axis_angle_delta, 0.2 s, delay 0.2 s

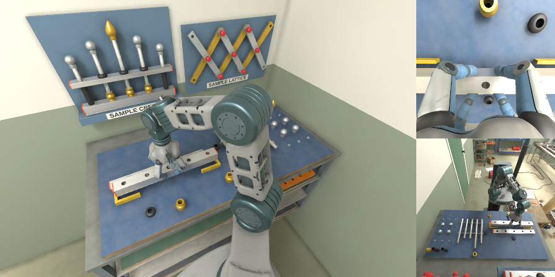R 501 74 94, 5 -1 -100, 70 71 3, 55, tips 0 -36 156, 36 0 157, 0 37 157, -37 0 157. Base. Head -25 43. Camera 16 128 684, 66 -31 -68, -42 -91 0

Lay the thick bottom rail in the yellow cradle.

position: -0.1 -0.1 -1.6; rotation: -0.11 -0.99 0.00 1.6; gripper: 4.0; thumb: 0.0 2.8 -1.4; index: -4.2 0.0 -2.3; middle: 0.0 -4.2 -2.4; ring: 4.2 0.0 -2.3
base: 0.0 0.0 0.0
